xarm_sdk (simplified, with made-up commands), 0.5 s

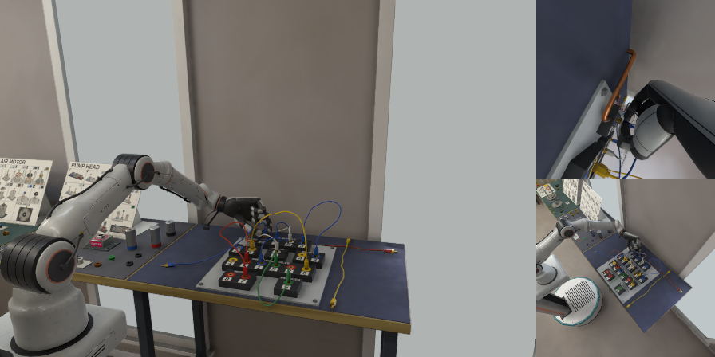R 747 -307 905, -50 -79 -36, 85 -52 -6, 0, tips 24 53 155, 26 78 158, 9 64 89, -15 61 80, -31 59 73. Base. Camera -541 -717 1477, 92 28 -26, 29 -96 -2
arm.set_servo_cartesian([746.7, -306.9, 904.5, -169.8, 68.6, 68.3])
arm.set_gripper_position(0)
arm.move_thumb(23.5, 52.5, 154.8)
arm.move_index(26.0, 78.3, 157.7)
arm.move_middle(9.3, 63.6, 89.1)
arm.move_ring(-14.7, 61.3, 79.7)
arm.move_little(-31.4, 59.0, 72.6)
base.move(0.0, 0.0, 0.0)

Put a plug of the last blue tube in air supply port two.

arm.set_servo_cartesian([742.9, -305.5, 892.4, -169.1, 68.5, 68.9])
arm.move_thumb(29.5, 86.5, 133.3)
arm.move_index(33.9, 46.0, 133.4)
arm.move_middle(9.3, 63.6, 88.5)
arm.move_ring(-14.1, 61.0, 79.6)
arm.move_little(-30.5, 59.0, 73.0)
base.move(-0.1, 0.0, 0.0)
